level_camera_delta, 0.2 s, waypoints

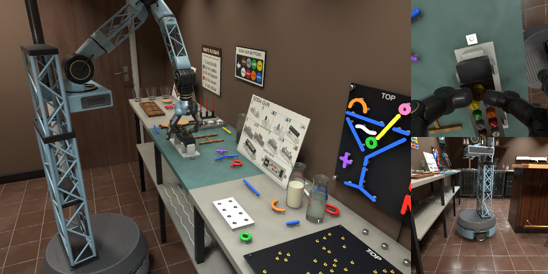R -93 545 1402, 1 100 1, -99 1 -11, 14, tips 0 -21 158, 30 95 176, 0 16 160, -30 95 176. Base. Camera 1554, 0 37 93, 100 0 0

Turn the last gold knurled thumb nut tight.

R499502502500493501502t500499500i500500500m500501500r500500500 B500500500
